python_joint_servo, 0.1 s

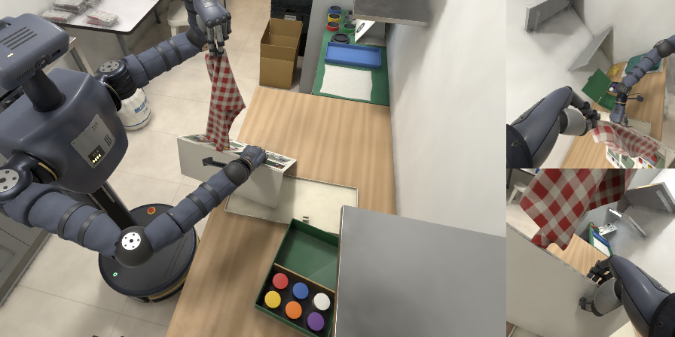R joints 80 8 -87 72 107 -38 -34, 549 182 178, 3 32 -95, 10 94 32, 39, tips 15 19 124, 21 73 125, 4 74 125, -13 72 122, -28 70 109. L joints 95 57 -28 104 102 -102 13, 424 259 547, 19 -17 -97, -72 64 -26, 0, tips 12 -39 125, 26 -46 124, 7 -52 126, -10 -43 56, -22 -42 51. Torso joints 700. Base. Camera 735 -415 1002, -17 57 -81, 96 29 0
right.servo_j([1.389, 0.136, -1.517, 1.256, 1.871, -0.657, -0.594])
right.gripper.move(0.039)
right.move_thumb(0.015, 0.019, 0.124)
right.move_index(0.021, 0.073, 0.125)
right.move_middle(0.004, 0.074, 0.125)
right.move_ring(-0.013, 0.072, 0.122)
right.move_little(-0.028, 0.070, 0.109)
left.servo_j([1.650, 0.988, -0.480, 1.822, 1.774, -1.777, 0.233])
left.gripper.move(0.000)
left.move_thumb(0.012, -0.039, 0.125)
left.move_index(0.026, -0.046, 0.124)
left.move_middle(0.007, -0.052, 0.126)
left.move_ring(-0.010, -0.043, 0.056)
left.move_little(-0.022, -0.042, 0.051)
torso.move(0.700)
base.move(0.000, 0.000, 0.000)

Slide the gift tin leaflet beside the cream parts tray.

right.servo_j([1.388, 0.135, -1.517, 1.255, 1.871, -0.657, -0.595])
right.gripper.move(0.024)
right.move_thumb(0.016, 0.027, 0.123)
right.move_index(0.021, 0.070, 0.125)
right.move_middle(0.004, 0.071, 0.125)
right.move_ring(-0.012, 0.070, 0.122)
left.servo_j([1.677, 0.977, -0.484, 1.799, 1.774, -1.796, 0.232])
left.move_thumb(0.018, -0.072, 0.110)
left.move_index(0.019, -0.034, 0.119)
left.move_middle(0.005, -0.036, 0.117)
left.move_little(-0.021, -0.041, 0.051)
